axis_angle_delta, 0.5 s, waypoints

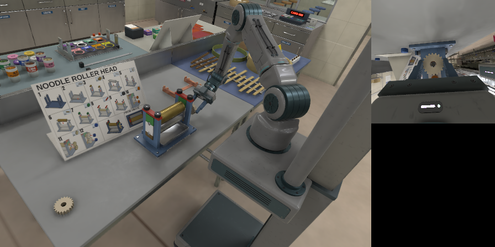R 455 -67 72, 1 87 -49, -100 2 0, 50. Base. Camera -50 713 717, 44 -64 -63, -76 -64 12

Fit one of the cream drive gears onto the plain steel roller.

position: 0.1 1.7 0.0; rotation: 0.84 -0.25 -0.48 0.1; gripper: 4.4
base: 0.0 0.0 0.0
